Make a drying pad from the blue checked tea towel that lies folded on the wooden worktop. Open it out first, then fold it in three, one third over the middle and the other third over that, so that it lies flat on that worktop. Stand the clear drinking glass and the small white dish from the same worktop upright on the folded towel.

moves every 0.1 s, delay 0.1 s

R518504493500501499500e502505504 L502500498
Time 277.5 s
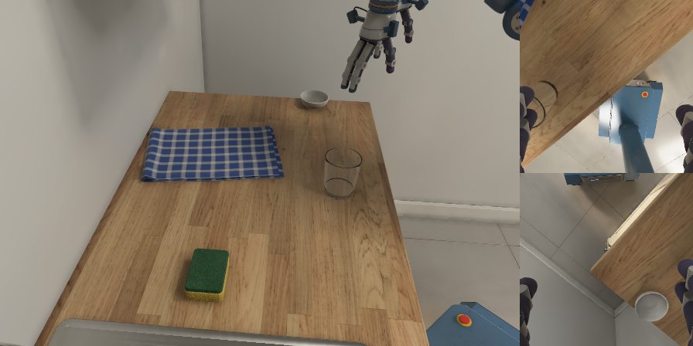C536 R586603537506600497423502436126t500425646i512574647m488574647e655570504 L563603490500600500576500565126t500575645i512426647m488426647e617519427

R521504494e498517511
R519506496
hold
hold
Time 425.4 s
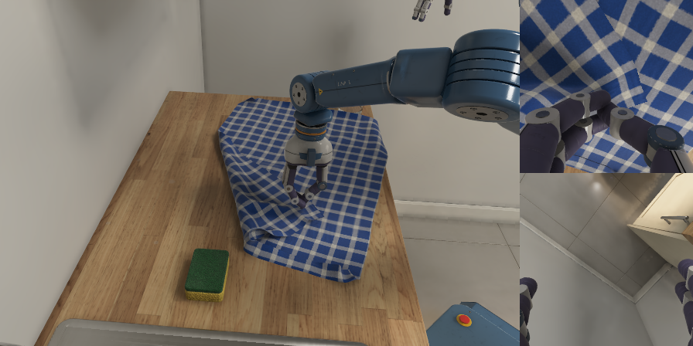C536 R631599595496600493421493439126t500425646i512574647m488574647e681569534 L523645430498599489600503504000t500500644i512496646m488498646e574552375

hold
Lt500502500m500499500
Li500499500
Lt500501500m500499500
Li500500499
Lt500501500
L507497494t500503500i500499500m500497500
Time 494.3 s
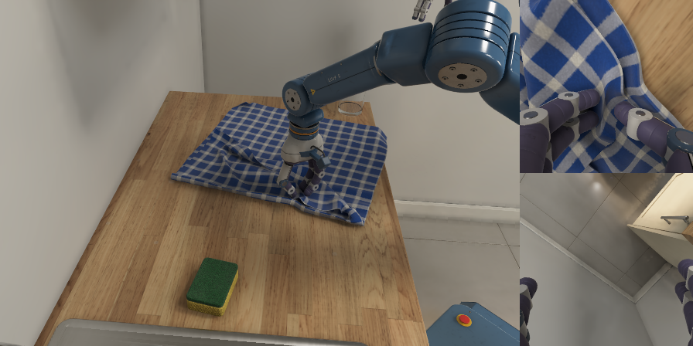C536 R631599595496600493421493439126t500425646i512574647m488574647e681569534 L523651446502600501412502453012t500516645i512487647m488486647e572549391

Li500506500m500506500
Lt500495500i500506499m500506499
Lt500495500i500506499m500506499
Lt500495500i500506500m500506500
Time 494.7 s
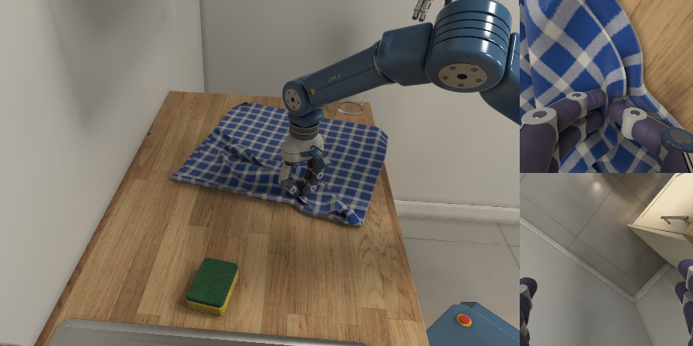C536 R631599595496600493421493439126t500425646i512574647m488574647e681569534 L523651446502600501412502453002t500511646i512493647m488492647e572549391

Lt500499500m500506500
Li500507499m500507499
Lt500494498i500505498m500505498
Lt500489496i500507496m500507496
Lt500485494i500509495m500510495
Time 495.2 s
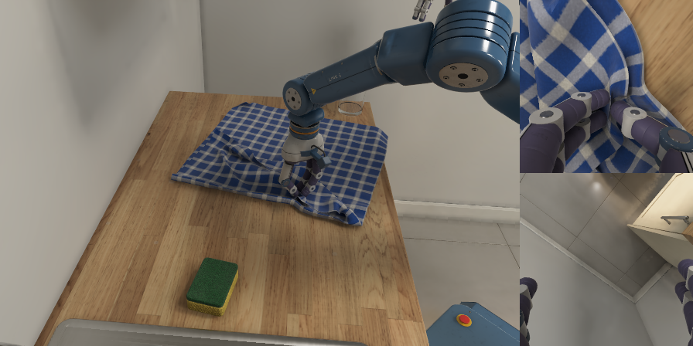C536 R632599595496600493421493439126t500425646i512574647m488574647e681569534 L523651446502600501412502453000t500512647i512495648m488494648e572548391

hold
hold
hold
L502500495
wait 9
L503496495
L504490496
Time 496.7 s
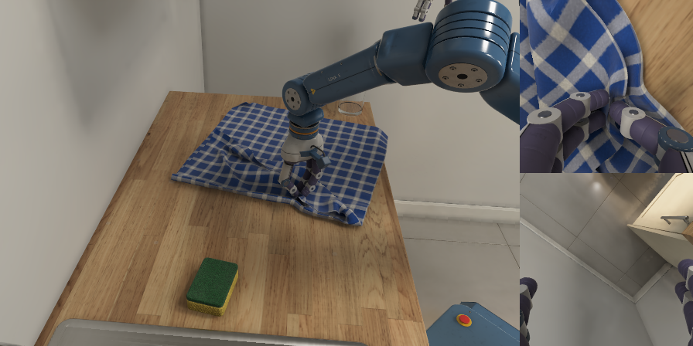C536 R631599595496600493421493439126t500425646i512574647m488574647e681569534 L523651446502600501412502453000t500511647i512495647m488493648e572548391

L506484497
L509482498
L510485498
hold
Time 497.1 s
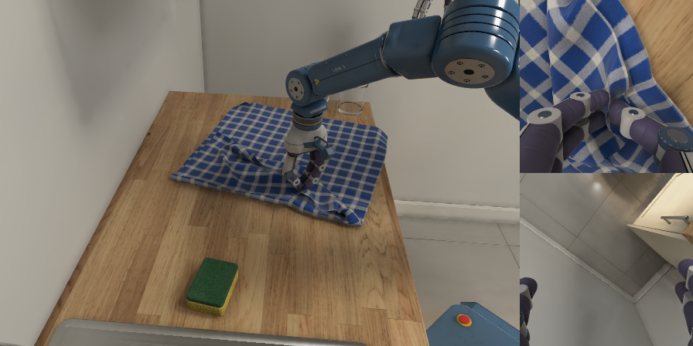C536 R631599595496600493421493439126t500425646i512574647m488574647e681569534 L525645446502600501412502453000t500511647i512495647m488493648e574546390

L503497496
hold
hold
hold
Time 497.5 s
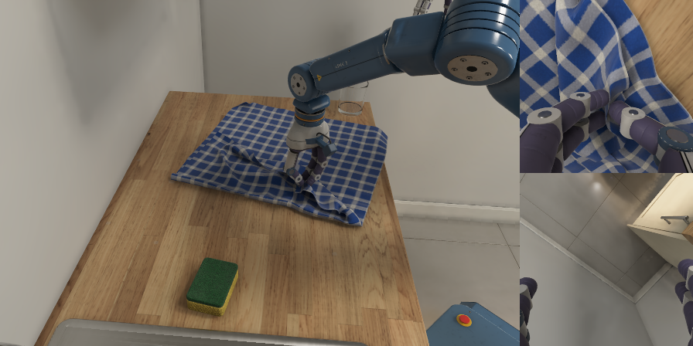C536 R631599595496600493421493439126t500425646i512574647m488574647e681569534 L525644447502600501412502453000t500511647i512495647m488493648e575545390

hold
L507491497
L511484500
L513480501
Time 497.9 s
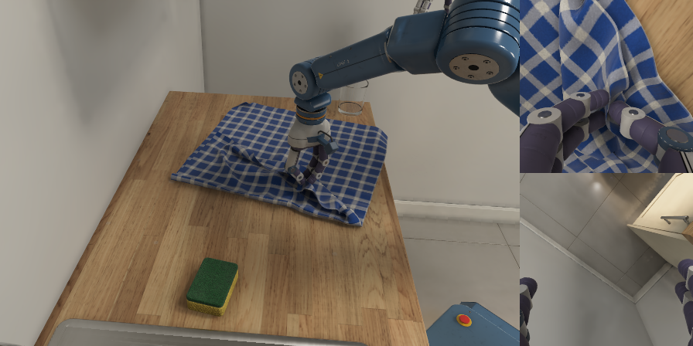C536 R631599595496600493421493439126t500425646i512574647m488574647e681569534 L527642447502600501412502452000t500511647i512495647m488493648e575544389

L512482501
L508488499
hold
hold
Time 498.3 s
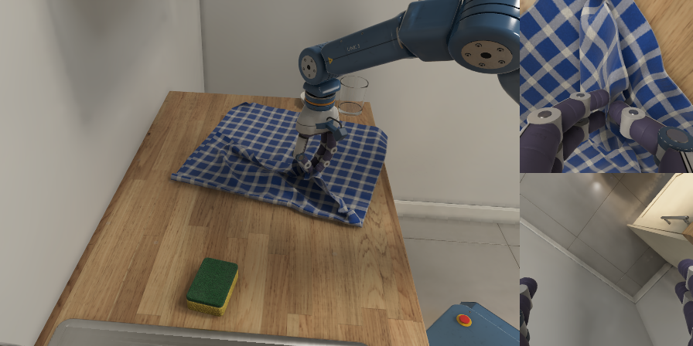C536 R632599595496600493421493439126t500425646i512574647m488574647e681569534 L530637449501600501412502453000t500511647i512495647m488493648e578541389

hold
hold
L511497500497500503500
L521495506494500506500
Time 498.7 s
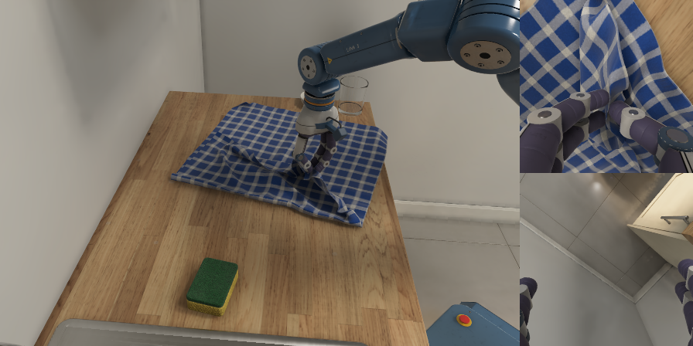C536 R631599595496600493421493439126t500425646i512574647m488574647e681569534 L530637449501600501412502452000t500511647i512495647m488493648e578541389

L531493512492500510500
L539494516491500512500
L542501518490500513500
L542509518490500513500
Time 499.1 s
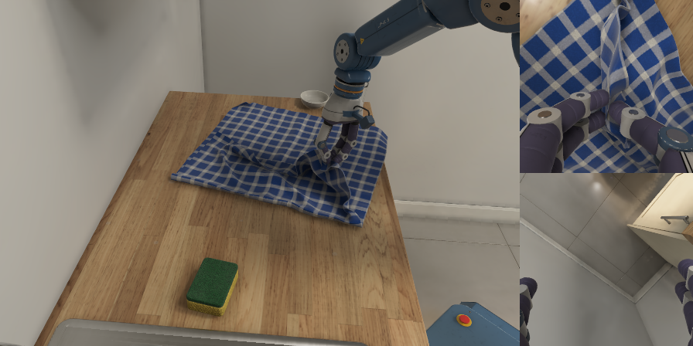C536 R631599595496600493421493439126t500425646i512574647m488574647e681569534 L542635456486598489413483454000t500511647i512495647m488494648e587530401

L538520516491500511500
L532527514492500509500
L524528509495500506500
L515523506
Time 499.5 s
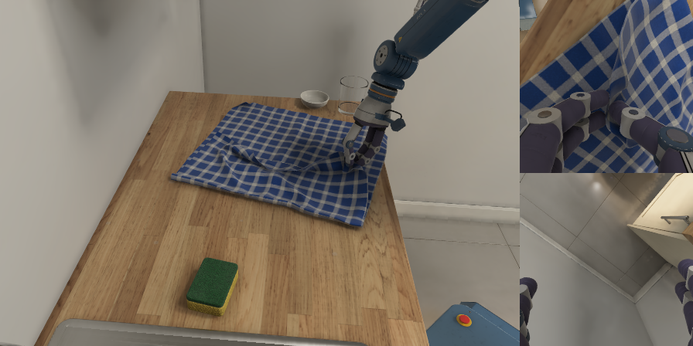C536 R631599595496600493421493439126t500425646i512574647m488574647e681569534 L556643462471592475418463458000t500511647i512495647m488494648e607525430

L507513502
L503505499
hold
L501499499500500500500
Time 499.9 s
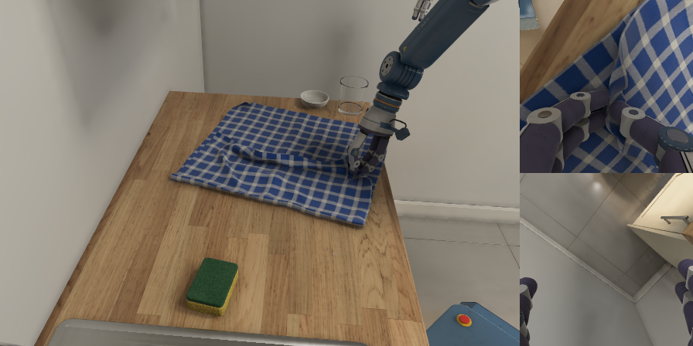C536 R631599595496600494421493439126t500425646i512574647m488574647e681569534 L559648463470592475418462458000t500511647i512495647m488494648e611528439

hold
hold
hold
hold
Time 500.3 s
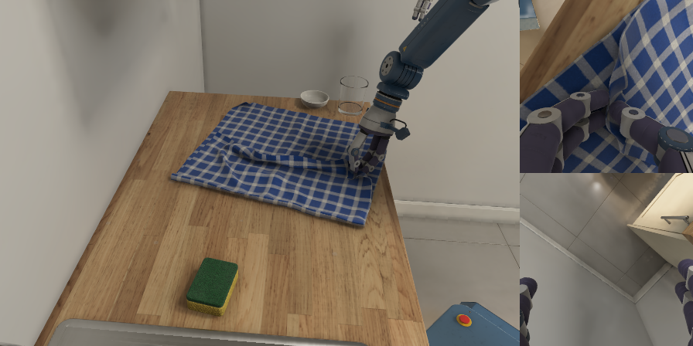C536 R631599595496600493421493439126t500425646i512574647m488574647e681569534 L559648464470592475418462458000t500511647i512495647m488494648e611528439

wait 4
Li500509496m500510495
Lt500501500i500495501m500496500
Lt500531504i500464505m500465504
Lt500552501i500448502m500449502
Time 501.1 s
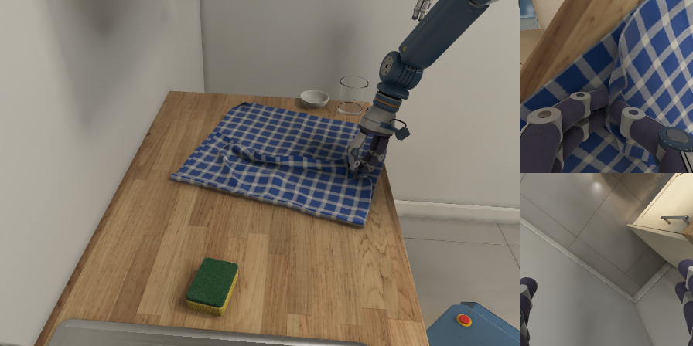C536 R631599595496600493421493439126t500425646i512574647m488574647e681569534 L559648464470592475418462458000t500511646i512494647m488493648e611528439

Lt500550498i500447498m500447498
Lt500533495i500458494m500454494
Li500464492m500457491
Li500469491m500461489
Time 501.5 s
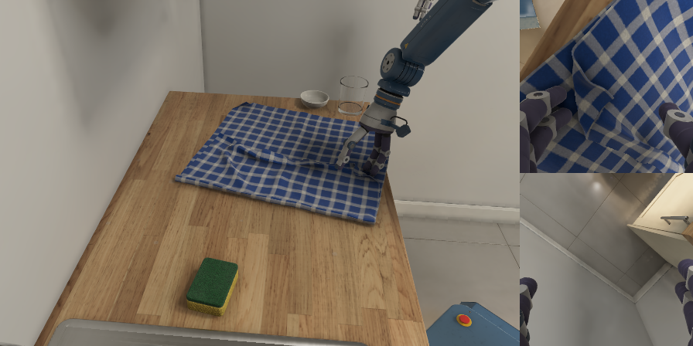C536 R632599595496600494421493439126t500425646i512574647m488574647e681569534 L559646464470592476418462457094t500563647i512450650m488455650e611527438

Li500473490m500464488
Li500480492m500468489
Lm500473490
Li500503502m500476491
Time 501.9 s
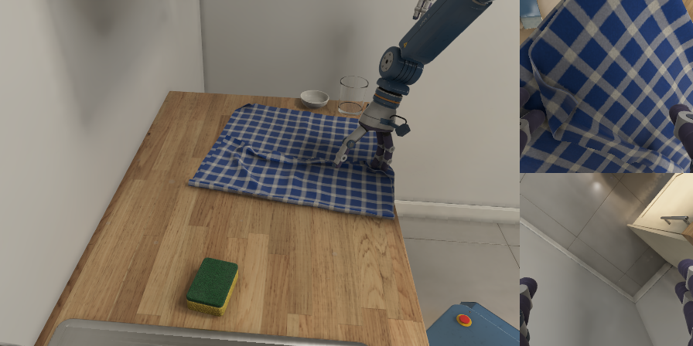C536 R632599595496600494421493439126t500425646i512574647m488574647e681569534 L559646464472593477417465457126t500569646i512420641m488432645e610526436

Li500513506
L500508497i500514506m500489496
Li500512505m500498500
Li500514505m500505503
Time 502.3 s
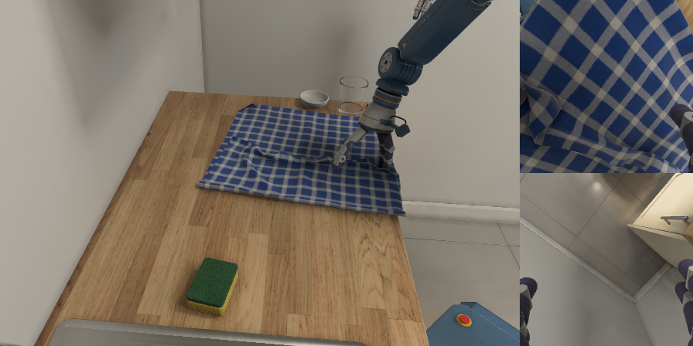C536 R632599595496600494421493439126t500425646i512574647m488574647e681569534 L559646464474594478417466456126t500569646i512421642m488412638e609526436

L500507497i500516506m500508505
L507507500496500502500i500517506m500512507
L516507505496499498500i500517505m500515507
L525506509496499496500i500513503m500516506
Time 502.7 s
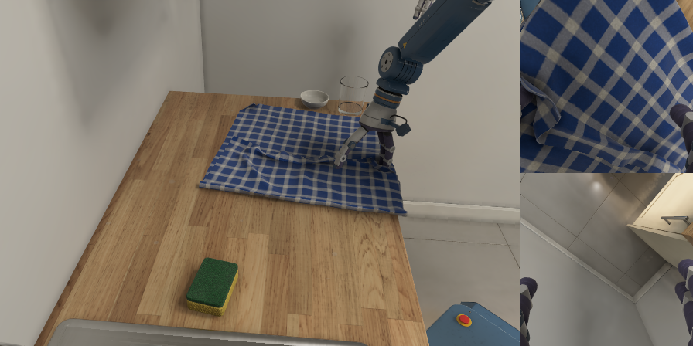C536 R632599595496600494421493439126t500425646i512574647m488574647e681569534 L560646465475594478416467456126t500570646i512430646m488416641e610527437

L529503510495499496500i500498500m500511504
L524487508496499497500i500493499m500504502
L515468507498498498500i500492498m500501500
L502466503501492499500m500499499
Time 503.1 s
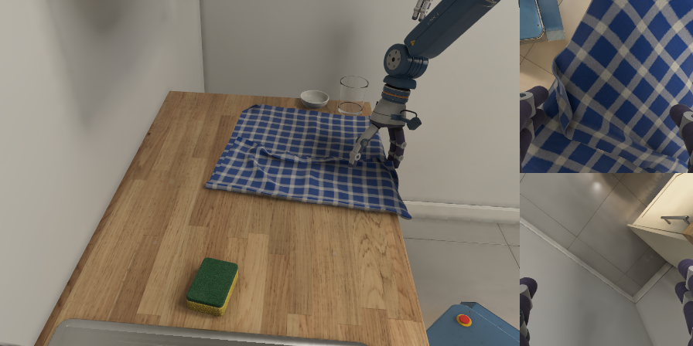C536 R631599595496600493421493439126t500425646i512574647m488574647e681569534 L570646469483595474415473455117t500569646i512436648m488434648e620527443

L492480498504486500500m500498499
L485494498505483501500
L483498499505482501500
L484499500505482501500
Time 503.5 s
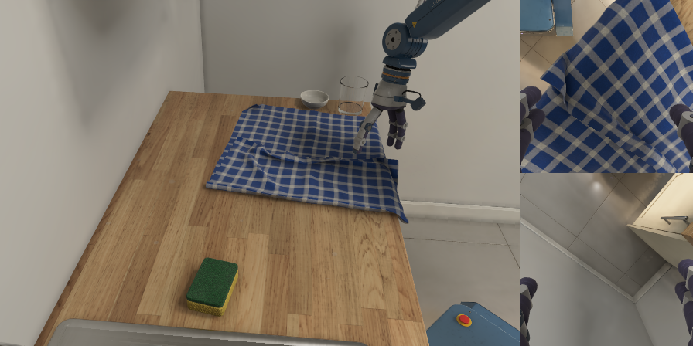C536 R632599595496600494421493439126t500425646i512574647m488574647e681568534 L568636470488596476423476441119t500569646i512432647m488433647e618523436

L486499499505482501500
L485498498504482501500
L485499497504482500500
L484499498504481500500
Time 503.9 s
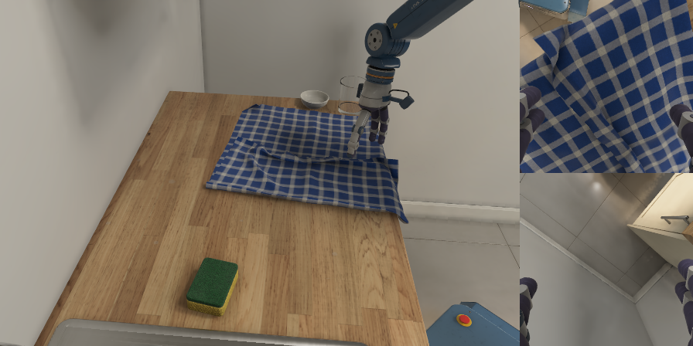C536 R632599595496600493421493439126t500425646i512574647m488574647e681569534 L561636470493598480441480422120t500569646i512432647m488433647e607525431

L484499499504481500500
L485499498504482500500
L485498498505482500500
L485498497505482501500
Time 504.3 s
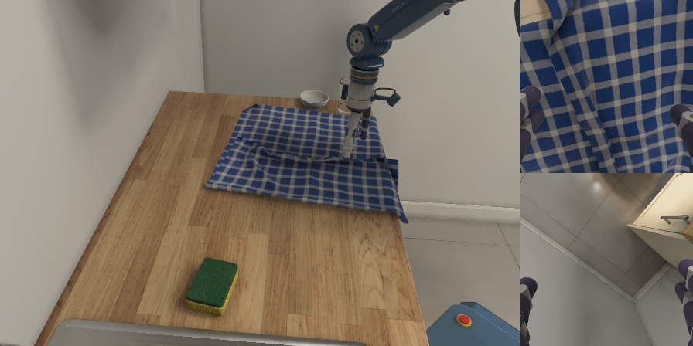C536 R631599595496600493421493439126t500425646i512574647m488574647e681569534 L555636470498599485464485408120t500569646i512432647m488433647e599527425

L485498497506482501500
L486499498506483501500
L486499498506483501500
L486499497505482501500
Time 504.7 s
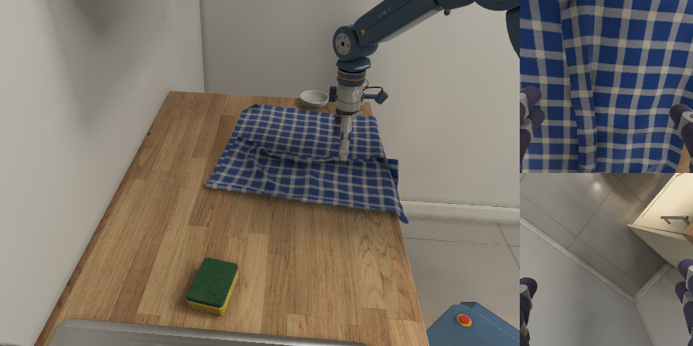C536 R631599595496600493421493439126t500425646i512574647m488574647e681569534 L548636471501600493489493401120t500569646i512432647m488433647e592529419

L485498497505481501500
L485498497503482501500
L485499497501482501500
L485499497500481501500
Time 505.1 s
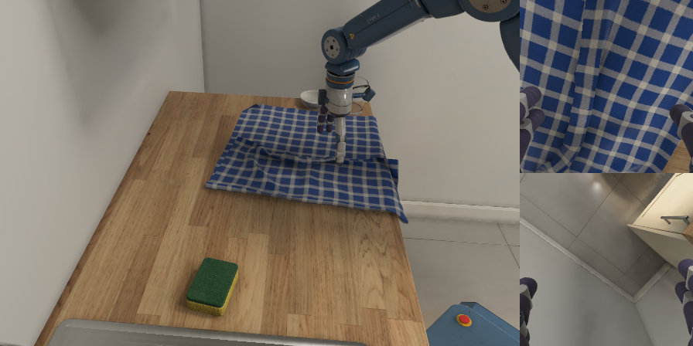C536 R631599595496600493421493439126t500425646i512574647m488574647e681569534 L542636471501600500515500401120t500569646i512432647m488433647e588532415

L485499498500480501500
L485498498500481501500
L485498497500481500500
L485498497500481500500
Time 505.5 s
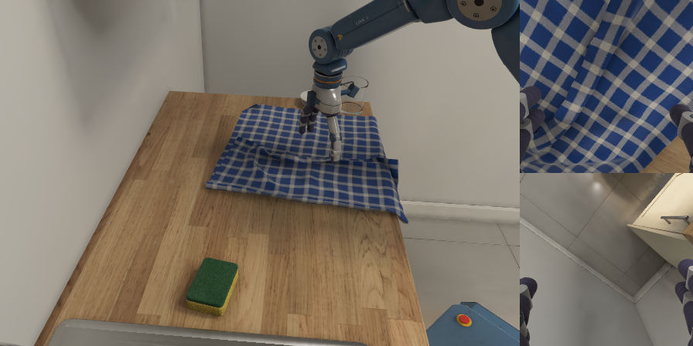C536 R631599595496600493421493439126t500425646i512574647m488574647e681569534 L535636471500600500541500409120t500569646i512432647m488433647e585535415

L485499497500481500500
L485499497499481501500
L485498497500481501500
L486498497501482500500
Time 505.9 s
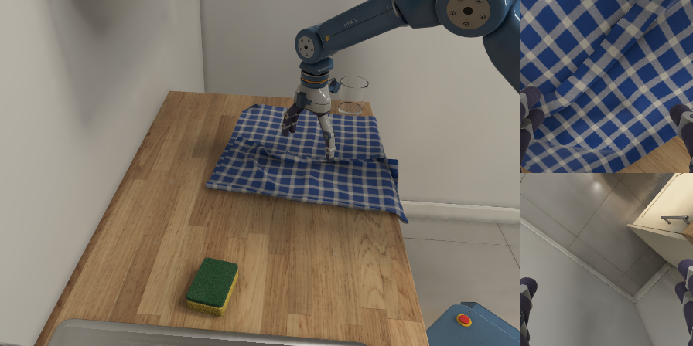C536 R631599595496600493421493439126t500425646i512574647m488574647e681569534 L528635471500600500564500423120t500569646i512432647m488433647e582538416

L485498497502482499500
L485499496502481499500
L485499496503481499500
L487499496504482499500
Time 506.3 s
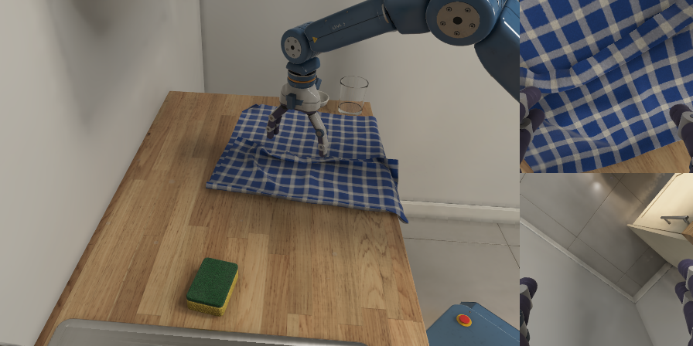C536 R631599595496600493421493439126t500425646i512574647m488574647e681569534 L522635471501600502582500443120t500569646i512432647m488433647e579541417

L488499496504484498500
L490498496503486499500
L493498496502489499500
L497499496501494500500
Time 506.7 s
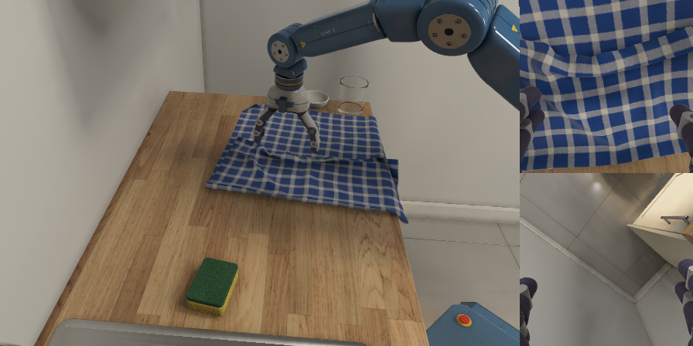C536 R631599595496600493421493439126t500425646i512574647m488574647e681569534 L516635471503600508593500463120t500569646i512432647m488433647e576545416

L500499497
hold
hold
L508507493
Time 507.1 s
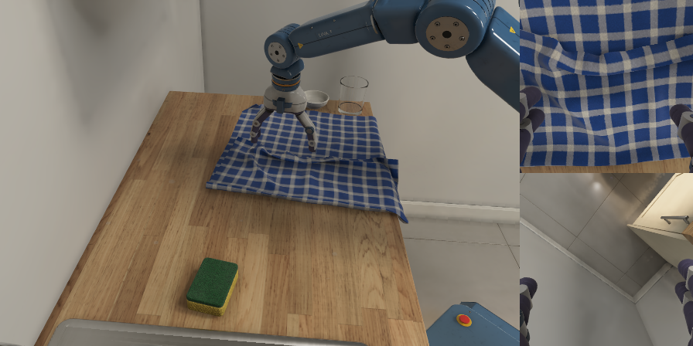C536 R631599595496600493421493439126t500425646i512574647m488574647e681569534 L515635471503600509595501468120t500569646i512432647m488433647e576545416

L514516489
L518521486
L520523485500499500500
L519522486
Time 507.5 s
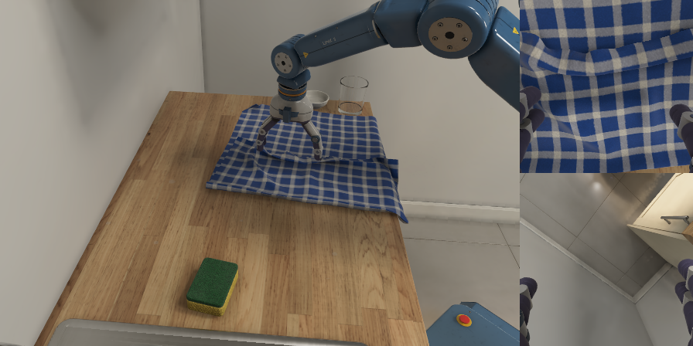C536 R631599595496600493421493439126t500425646i512574647m488574647e681569534 L519641469502600509595501467120t500569646i512432647m488433647e576544413

L516521488
L510517491
L506512493
L503505495
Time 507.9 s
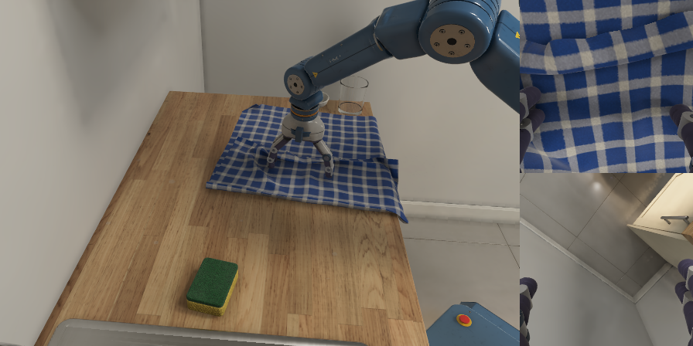C536 R631599595496600493421493439126t500425646i512574647m488574647e681569534 L525650465502600510595501468120t500569646i512432647m488433647e575545409

L502501496
hold
hold
hold
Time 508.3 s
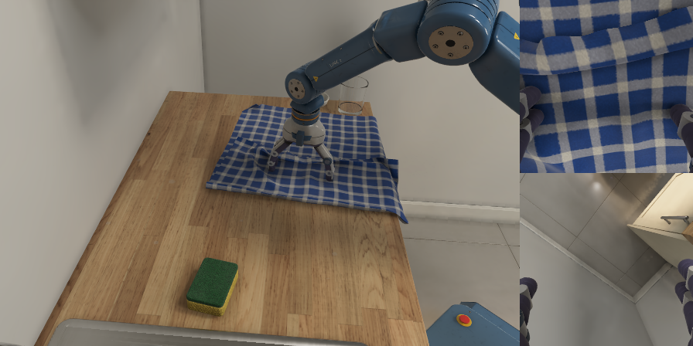C536 R631599595496600493421493439126t500425646i512574647m488574647e681569534 L525651465502600510595501468120t500569646i512432647m488432647e574546409

hold
L494500493
L487500490
L483500488
L482500486t500499500
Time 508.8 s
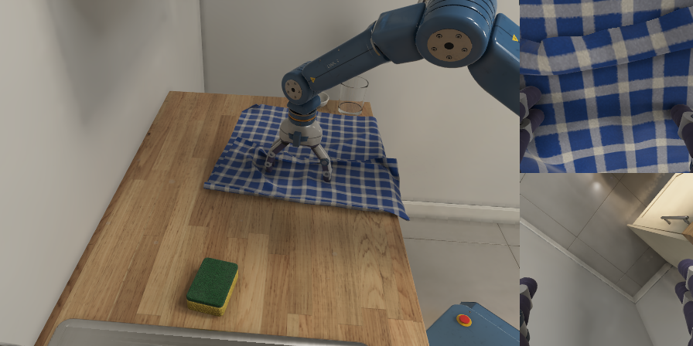C536 R632599595496600493421493439126t500425646i512574647m488574647e681569534 L523651464502600510595501468120t500570646i512432647m488432647e573547409

L482500484m500499500
L483500482
L483500481t500499500
L484500480
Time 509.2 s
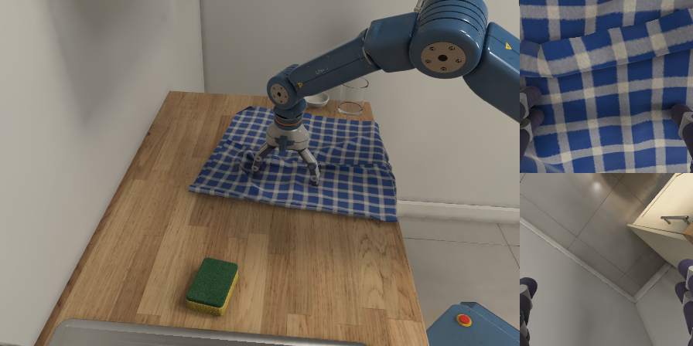C536 R632599595496600493421493439126t500425646i512574647m488574647e681569534 L515651459502599510595501468120t500569645i512432647m488432647e571550406

L485500479m500500499
L486500479t500499500
L487500478
L488499478
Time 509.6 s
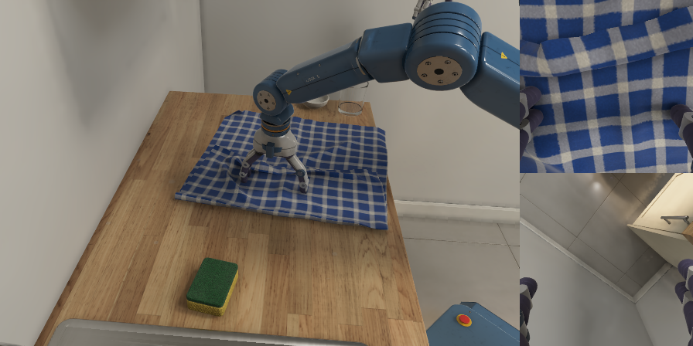C536 R632599595496600493421493439126t500425646i512574647m488574647e681569534 L509652453503599510595501468120t500569645i512432647m488432646e569554403

L489499479
L490499482m500500501
L495499486
L499498492m500501501
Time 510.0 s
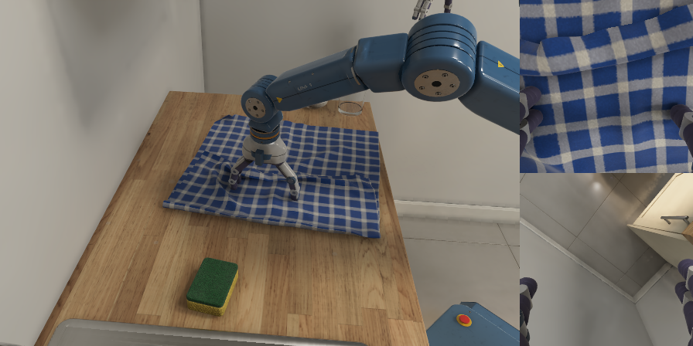C536 R631599595496600493421493439126t500425646i512574647m488574647e681569534 L503652446503599510595501468120t500569645i512432647m488431646e567557400

L502491495
L502482496t500499501
L503475495t500500501
L503473495t500501500
